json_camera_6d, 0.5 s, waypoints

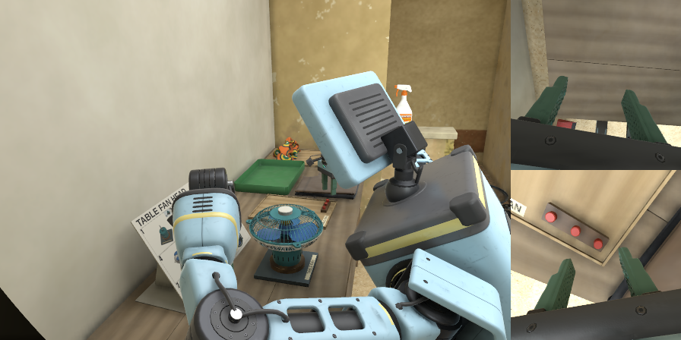R 312 83 1546, 6 94 33, -38 -29 88, 54. L -76 227 779, 6 94 33, 45 -32 83, 66. Base. Camera 692, -6 -94 -33
{"right": {"position": [0.312, 0.083, 1.546], "rotation": [-0.922, 0.177, -0.345, -0.383, -0.286, 0.878], "gripper": 0.054}, "left": {"position": [-0.076, 0.227, 0.779], "rotation": [-0.889, -0.095, 0.447, 0.452, -0.322, 0.832], "gripper": 0.066}, "base": [0.000, 0.000, 0.000]}

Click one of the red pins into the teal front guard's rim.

{"right": {"position": [0.311, 0.091, 1.552], "rotation": [-0.922, 0.179, -0.344, -0.383, -0.289, 0.877], "gripper": 0.025}, "left": {"position": [-0.076, 0.227, 0.779], "rotation": [-0.889, -0.095, 0.447, 0.452, -0.322, 0.832], "gripper": 0.066}, "base": [0.000, 0.000, 0.000]}
